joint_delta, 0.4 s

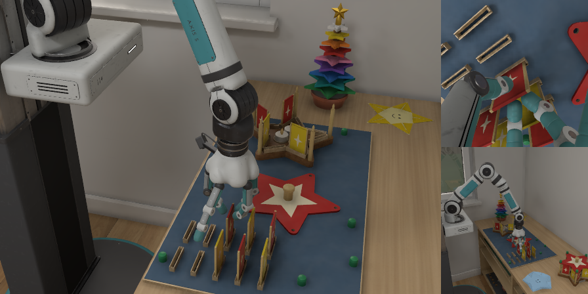R joints 22 38 114 0 28 -22, 499 -179 853, 0 0 -100, 100 0 0, 16, tips 0 -16 147, 113 -36 129, 10 13 147, -9 13 147, -113 -37 129. Torso joints 725. Base. Camera 691 -1012 1561, -21 81 -54, 97 25 0

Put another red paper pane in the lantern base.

R500500500500500500486t500508500i501499499m495494500r504494500l500500500
